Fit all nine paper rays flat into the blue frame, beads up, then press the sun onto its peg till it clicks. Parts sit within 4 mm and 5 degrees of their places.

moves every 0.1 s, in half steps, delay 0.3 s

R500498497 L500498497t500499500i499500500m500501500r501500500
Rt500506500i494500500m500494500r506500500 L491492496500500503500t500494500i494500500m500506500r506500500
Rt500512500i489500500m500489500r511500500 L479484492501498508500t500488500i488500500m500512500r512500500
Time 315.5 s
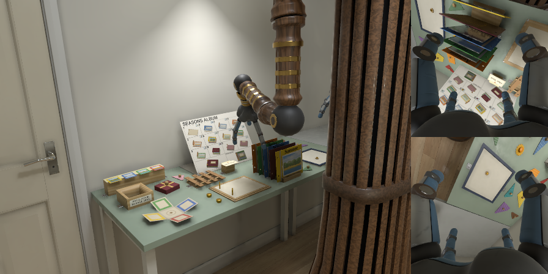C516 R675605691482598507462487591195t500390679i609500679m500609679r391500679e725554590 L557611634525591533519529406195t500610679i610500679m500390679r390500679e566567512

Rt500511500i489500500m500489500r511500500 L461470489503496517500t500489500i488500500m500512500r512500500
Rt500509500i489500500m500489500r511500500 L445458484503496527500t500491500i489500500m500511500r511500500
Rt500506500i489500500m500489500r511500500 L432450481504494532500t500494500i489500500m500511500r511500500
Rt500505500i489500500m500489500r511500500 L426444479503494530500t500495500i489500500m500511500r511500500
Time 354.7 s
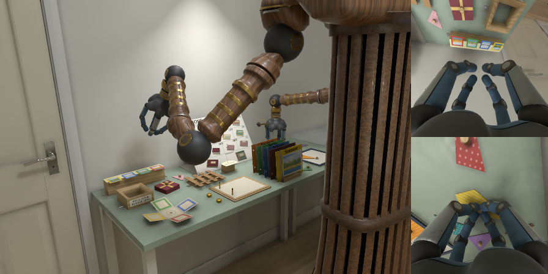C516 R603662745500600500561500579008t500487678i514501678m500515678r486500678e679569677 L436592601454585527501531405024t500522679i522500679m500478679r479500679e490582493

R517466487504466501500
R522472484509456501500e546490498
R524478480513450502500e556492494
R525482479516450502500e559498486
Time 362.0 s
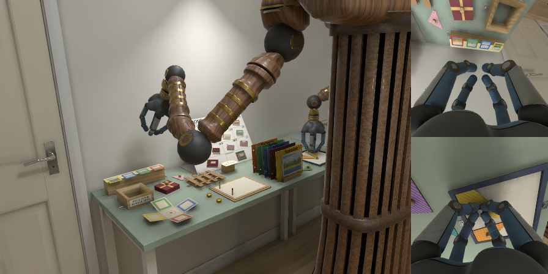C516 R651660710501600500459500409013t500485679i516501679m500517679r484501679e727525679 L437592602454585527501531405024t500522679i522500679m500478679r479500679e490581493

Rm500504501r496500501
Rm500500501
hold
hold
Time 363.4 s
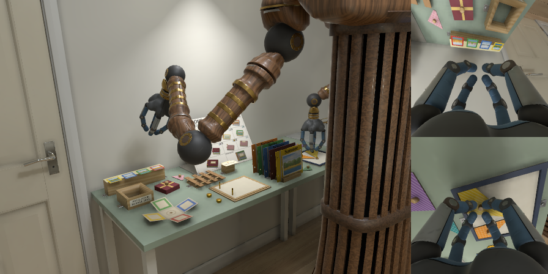C516 R650655712500600502459502409023t500479678i522500679m500522679r478500679e728522679 L437592602454585527501531405024t500522679i522500679m500478679r479500679e490581493

R469458584527506507500e485488511
R468458588512506504500e469492519
R470458592493506500500e456512523
R473462589475506497500e436518530
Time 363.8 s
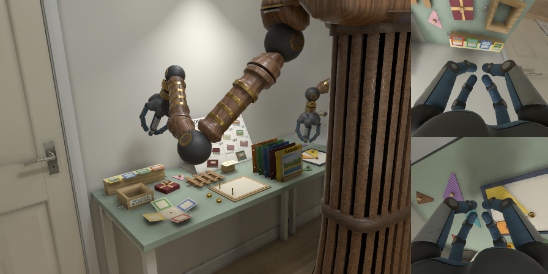C516 R644645729496597523455519413023t500479678i522500679m500522679r478500679e727519680 L437592601454585527501531405024t500522679i522500679m500478679r479500679e490581493

R474466577471506496500
R474468563472504497500
R483476544482504497500
R490484527494502498500
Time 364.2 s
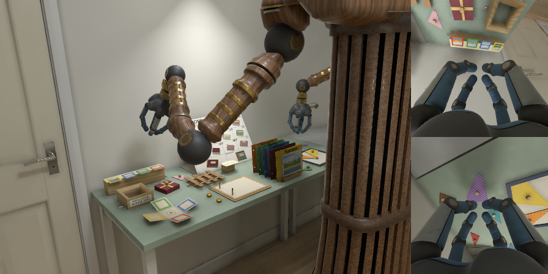C516 R637637749499600509451507413023t500479678i522500679m500522679r478500679e714520687 L437592602454585527501531405024t500522679i522500679m500478679r479500679e490581493

R497490510
R502496501
hold
R501500498500500500500
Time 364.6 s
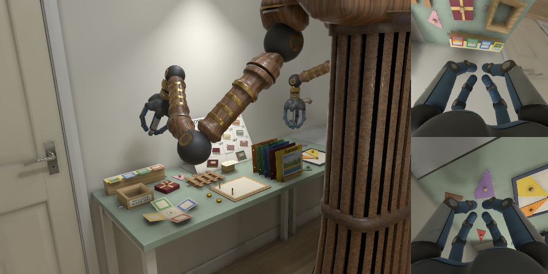C516 R635633755500600500450500414023t500479678i522500679m500522679r478500679e706522690 L437592602454585527501531405024t500522679i522500679m500478679r479500679e490581493

hold
hold
R501498498
hold
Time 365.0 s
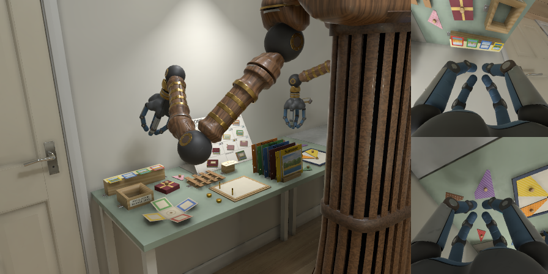C516 R635633755500600500450500414023t500479678i522500679m500522679r478500679e706522690 L437592602454585527501531405024t500522679i522500679m500478679r479500679e490581493

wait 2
R505512496
R509528491e492516501
R512548487e495528496
R516564485e494538495
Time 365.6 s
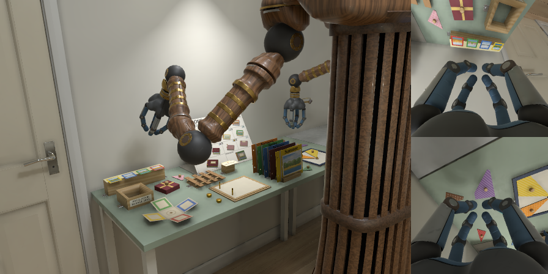C516 R635634755500600500450500414023t500479678i522500679m500522679r478500679e706523690 L437592601454585527501531405024t500522679i522500679m500478679r479500679e490581493

R520574482e496544492
R520572482e493546493
R513564485
R507550490
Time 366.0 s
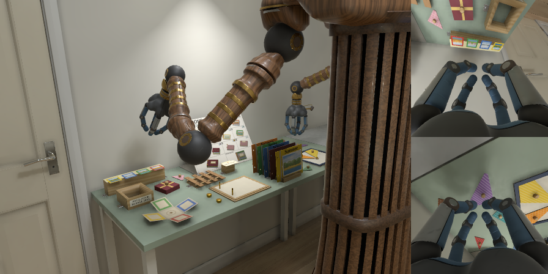C516 R639650752500600500450500414023t500479678i522500679m500522679r478500679e706530688 L437592602454585527501531405024t500522679i522500679m500478679r479500679e490582493

R502536497
R501522498
R500510497
hold
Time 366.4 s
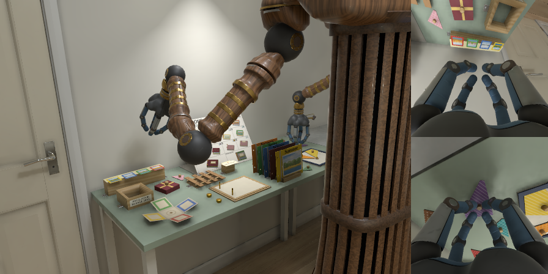C516 R640660751500600500450500414023t500479678i522500679m500522679r478500679e704537687 L437592602454585527501531405024t500522679i522500679m500478679r479500679e490581493

R501502498500502500500
hold
Rm500501500
hold
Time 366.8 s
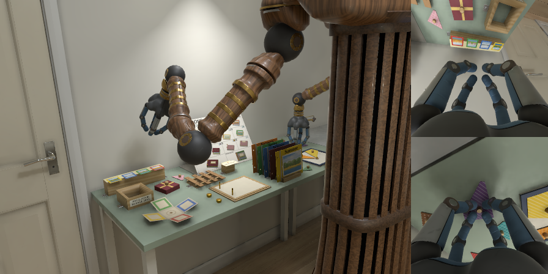C516 R640661751500600500449500414023t500479678i522500679m500521679r478500679e704538686 L437592601454585527501531405024t500522679i522500679m500478679r479500679e490581493

hold
R502500497t500504500i495500500m500496500r504500500
R502500497500502500500
R501500498t500504500m500495500r505500500
Rt500504500i495500500m500495500r505500500
Rt500504500i495500500m500495500r505500500
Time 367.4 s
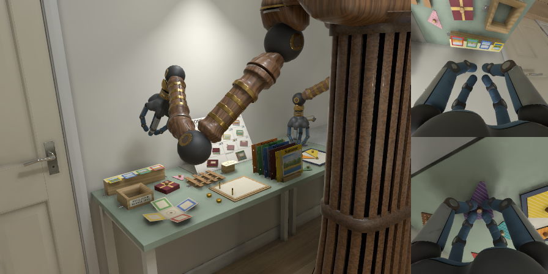C516 R640661751500600500448500414018t500482678i519500679m500519679r481500679e704538686 L437592602454585527501531405024t500522679i522500679m500478679r479500679e490581493

Rt500504500m500495500r505500500
Rt500502499i496500498m500496498r504500498
Rt500507495i489500493m500489493r511500493
Rt500512492i481500488m500482488r518500488
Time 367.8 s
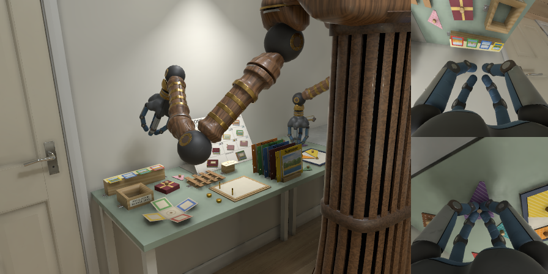C516 R640661751500600500448500414011t500485679i515500680m500515680r485500680e704538686 L437592601454585527501531405024t500522679i522500679m500478679r479500679e490581493

R501498498t500513492i480500487m500480487r520500487
R502486497m500481488
R504474495500504500500e505480504
R507466487504518501500
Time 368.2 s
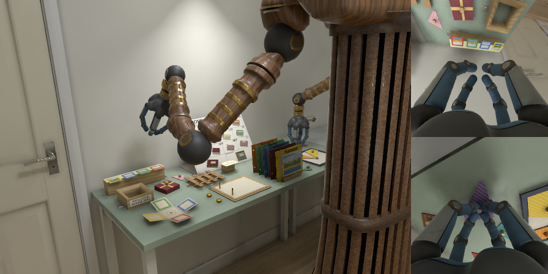C516 R640662751500600500448500414008t500486678i514500678m500514678r486500678e704538686 L437592602454585527501531405024t500522679i522500679m500478679r479500679e490581493

R509464477506534502500
R515468469509544504500
R517476466515548506500
R517482463520548507500e555484478
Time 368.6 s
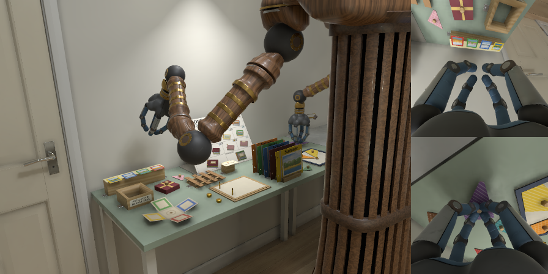C516 R641655748500600503437502423008t500486678i514500678m500514678r486500678e710533686 L437592602454585527501531405024t500522679i522500679m500478679r479500679e490581493

R514484463522548511500e552492476
R516486465522546514500e556508467
R517488463521546515500
R517492463520546517500
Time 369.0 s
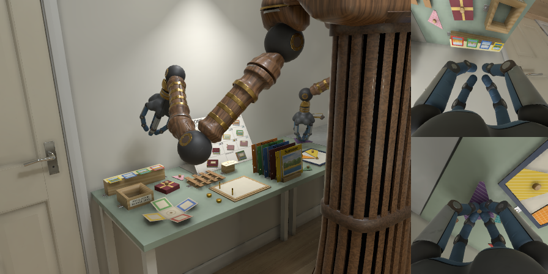C516 R645651741497598518413507452008t500486678i514500678m500514678r486500678e723529681 L437592601454585527501531405024t500522679i522500679m500478679r479500679e490581493

R515494462521546518500
R517494460518548520500
R517496460512548521500
R518498461505548521500
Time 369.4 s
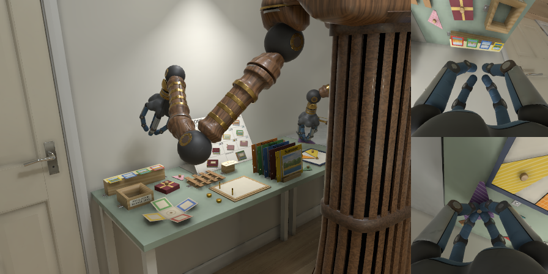C516 R648648734495593535401500486008t500486678i514500678m500514678r486500678e737538669 L437592602454585527501531405024t500522679i522500679m500478679r479500679e490581493

R518498461499550522500
R519500460498550520500
R519500460498548520500e516554440
R518500459495548521500e512552439
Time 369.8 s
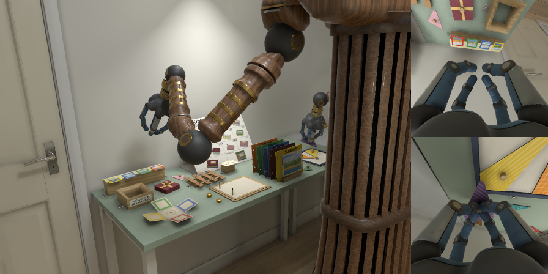C516 R652648725494591542404483524008t500486678i514500678m500514678r486500678e746552653 L437592601454585527501531405024t500522679i522500679m500478679r479500679e490581493

R518500459493550520500e506552440
R518500461490548517500
R517500463485548517500
R519502464482548514500
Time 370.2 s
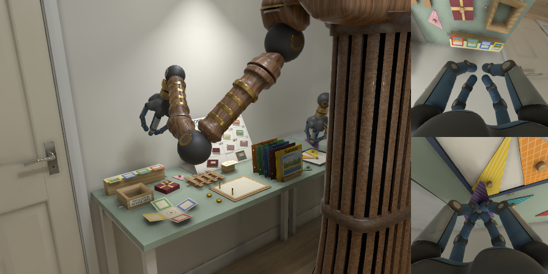C516 R656648716496591540424471558008t500486678i514500678m500514678r486500678e749564639 L437592601454585527501531405024t500522679i522500679m500478679r479500679e490581493

R517502466479546512500
R516502467476546510500
R516504467474546508500
R516506467475546507500
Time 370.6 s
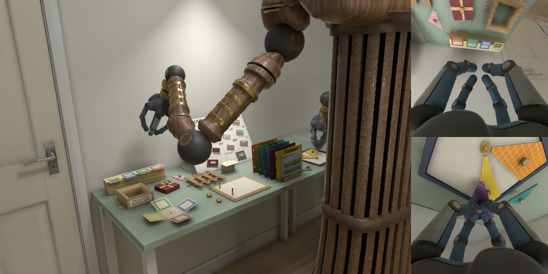C516 R660648707498596527459475588008t500486678i514500678m500514678r486500678e748574629 L437592601454585527501531405024t500522679i522500679m500478679r479500679e490581493

R517506466476548505500
R517508466479548502500e486520492
R516510467482546501500e503494507
R514510473487542501500e513482509
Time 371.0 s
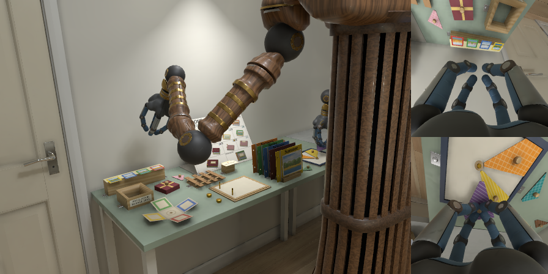C516 R664650700499599511490489599008t500486678i514500678m500514678r486500678e743581624 L437592602454585527501531405024t500522679i522500679m500478679r479500679e490581493

R512512477493536500500m499482489r519499488e513484507
R510514480496526499500e510488503
R505514486497516500500e507492500
R503510492499508502500e503496502
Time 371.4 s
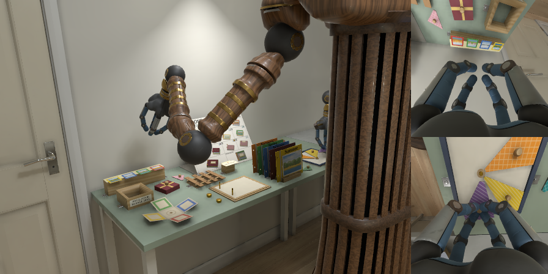C516 R667652694500600501523499597008t500486678i514500678m500514678r486500678e745579624 L437592602454585527501531405024t500522679i522500679m500478679r479500679e490581493

hold
hold
hold
hold
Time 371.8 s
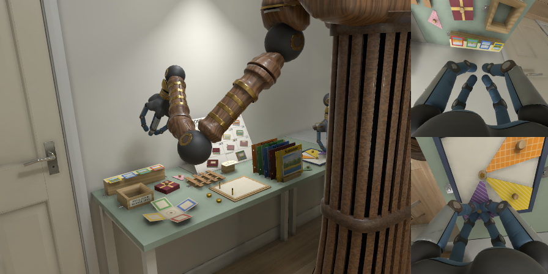C516 R667655692500600500531500595008t500486678i514500678m500514678r486500678e746578624 L437592602454585527501531405024t500522679i522500679m500478679r479500679e490581493

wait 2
R500508500500500503500
R499516502498502506500
R499516502
R500512500
R500510497
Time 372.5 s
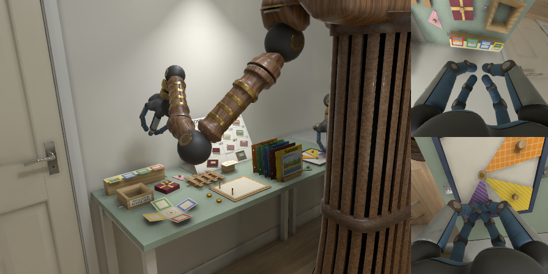C516 R667657692497600499531502595008t500486678i514500678m500514678r486500678e746579623 L437592601454585527501531405024t500522679i522500679m500478679r479500679e489581493

R501508498
R501504498
R502502497
R504500498501500498500
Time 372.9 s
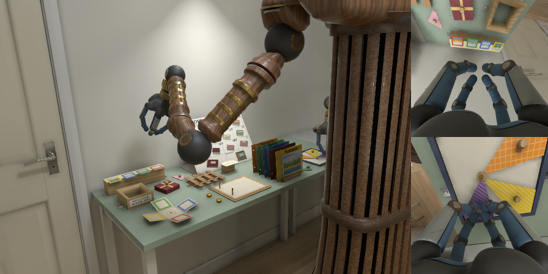C516 R667659693497600499532502595008t500486678i514500678m500514678r486500678e745580623 L437592602454585527501531405024t500522679i522500679m500478679r479500679e489581493

R504500498
R502500497502500497500
R502500497
R501500498501500498500
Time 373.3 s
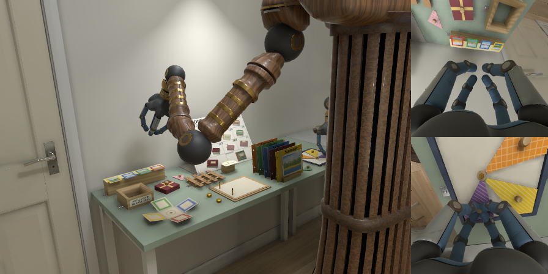C516 R667660692498600499532501595008t500486678i514500678m500514678r486500678e745580623 L437592602454585527501531405024t500522679i522500679m500478679r479500679e489581493

R501500498
hold
R501502498
hold
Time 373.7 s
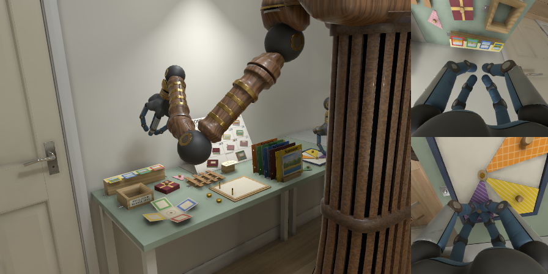C516 R668660692500600500532500595008t500486678i514500678m500514678r486500678e745580623 L437592602454585527501531405024t500522679i522500679m500478679r479500679e489581493

hold
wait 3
Rt500506497i490500495m500491495r510499495
R501498498t500501500i499500500m500499500r501500500
Rt500499500i501500500m500501500r499500500
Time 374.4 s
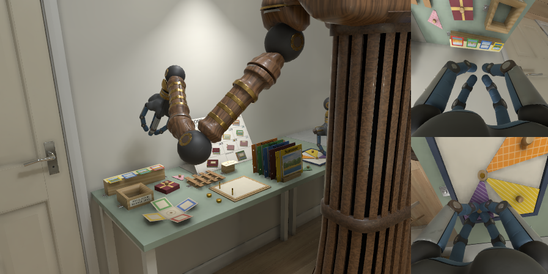C516 R668660692500600500532500595008t500486678i514500678m500514678r486500678e745580623 L437592601454585527501531405024t500522679i522500679m500478679r479500679e489581493

Rt500498500i501500500m500501500r498500500
R501498498t500498499i502500499m500502499r498500499
Rt500497499i503500499m500503499r497500499
Rt500496500i506500500m500505500r495500500
hold
Rt500497501m500504501
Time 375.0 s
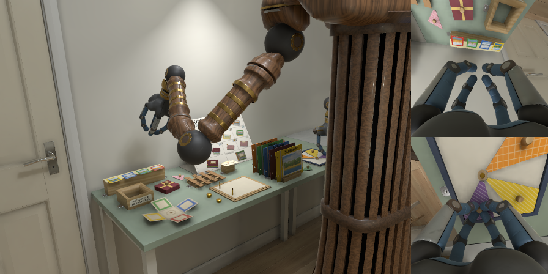C516 R668660692499600500532500595014t500483678i517500678m500517678r483500678e745580623 L437592602454585527501531405024t500522679i522500679m500478679r479500679e489581493

hold
R501496498
R500488500
R497480500500498500500
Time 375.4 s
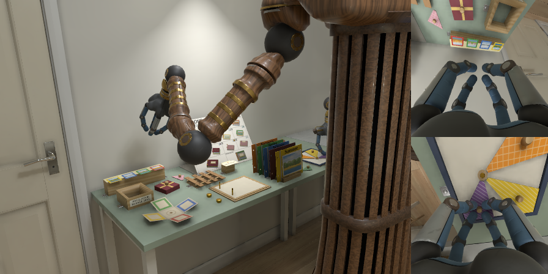C516 R668660692499600500532500595023t500479679i522500679m500521679r479500678e745580623 L437592602454585527501531405024t500522679i522500679m500478679r479500679e489581493

R485470504501490498500
R471464513506480499500
R447464526512468501500
R428468534520460500500
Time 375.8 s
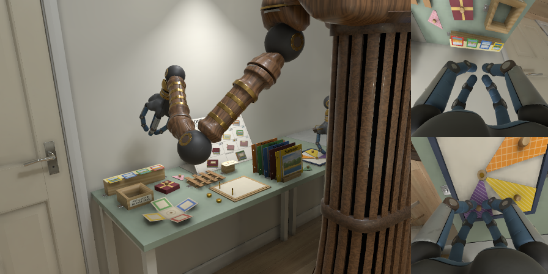C516 R667657692500600500530500595024t500478679i522500679m500522679r479500679e745579625 L437592602454585527501531405024t500522679i522500679m500478679r479500679e489581493

R423472535527456500500e483480554
R424476534533456502500e487480542
R425476532536458501500e486486537
R424476534534458500500
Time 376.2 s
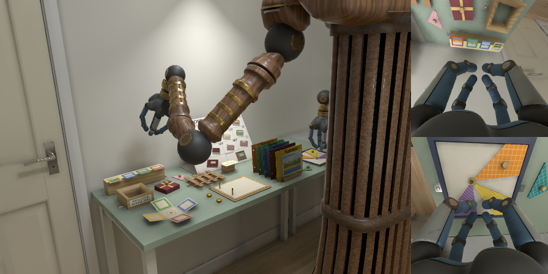C516 R654649699499599512504488599024t500478679i522500679m500522679r479500679e742575636 L437592602454585527501531405024t500522679i522500679m500478679r479500679e489581493

R419474537528454498500
R416474541522452496500
R414474544516454492500e452464579
R414472544511454488500e443452589
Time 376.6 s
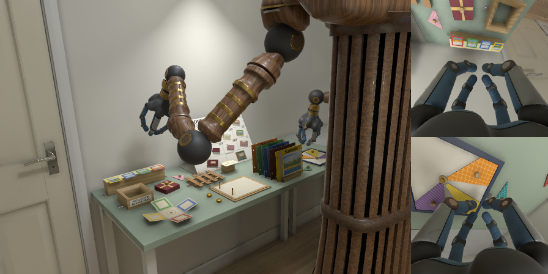C516 R636644708491594534472465589024t500478679i522500679m500522679r479500679e737571647 L437592601454585527501531405024t500522679i522500679m500478679r479500679e489581493

R412470543507454487500e435448589
R412472543502454487500e428444586
R416472545495454484500e414434588
R418472545487454481500e398428586
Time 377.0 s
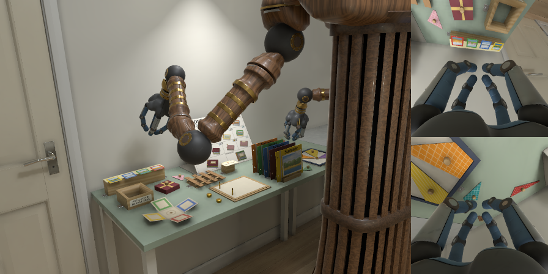C516 R616638718485591539439460569024t500478679i522500679m500522679r479500679e725561666 L437592602454585527501531405024t500522679i522500679m500478679r479500679e490581493

R421472541479456478500
R422472540475460477500
R425472539474460478500
R426474538476458482500
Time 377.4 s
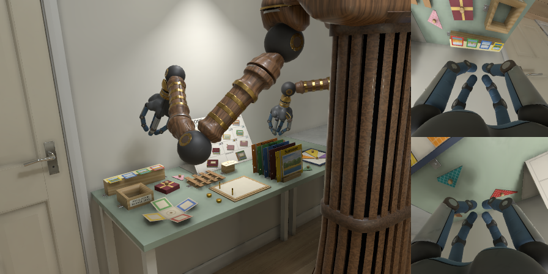C516 R597633728486595527414475545024t500478679i522500679m500522679r479500679e702546684 L437592602454585527501531405024t500522679i522500679m500478679r479500679e489582493

R433476535481462486500
R443480528487468491500
R459484519494476495500e423484501
R475490514498484499500e451486499
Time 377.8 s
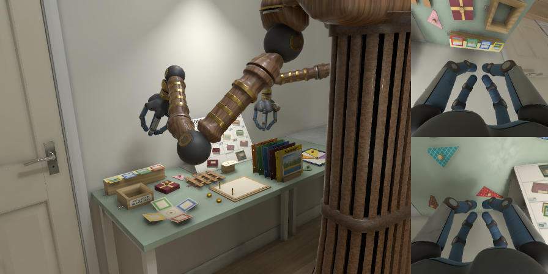C516 R579627736497600505402496518024t500478679i522500679m500522679r479500679e673537692 L436592602454585527501531405024t500522679i522500679m500478679r479500679e490582493

R491494506502492501500
R502498501
hold
hold
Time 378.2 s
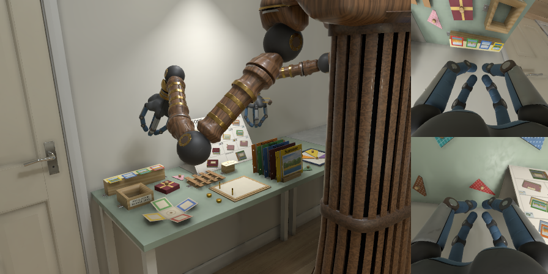C516 R570624740500600499400500501024t500478679i522500679m500522679r479500679e662533693 L436592601454585527501531405024t500522679i522500679m500478679r479500679e490582493

R501498498500500500500
hold
hold
hold
